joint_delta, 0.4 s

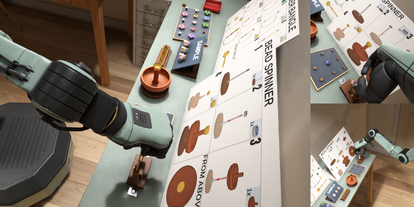R joints 39 35 68 27 -77 -46, 666 -350 104, 0 0 -100, 99 12 0, 0, tips 23 42 128, 24 69 130, 8 54 84, -13 50 75. Torso joints 692. Camera 641 -599 598, 9 60 -80, 100 -4 8

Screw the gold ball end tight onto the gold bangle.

R500500501500500500500t488502500i511498500m500500500r500500500
